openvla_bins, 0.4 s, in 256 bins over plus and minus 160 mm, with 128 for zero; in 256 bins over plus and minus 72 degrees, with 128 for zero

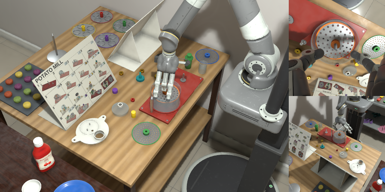R 109 -67 1753, -2 71 70, -22 68 -70, 65, tips 0 -44 170, 30 123 159, 0 45 173, -30 124 157. Camera 1373, 0 -69 -72

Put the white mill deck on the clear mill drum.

128 128 128 128 128 128 255 128 107 128 128 128 128 128 147 128 128 128 128
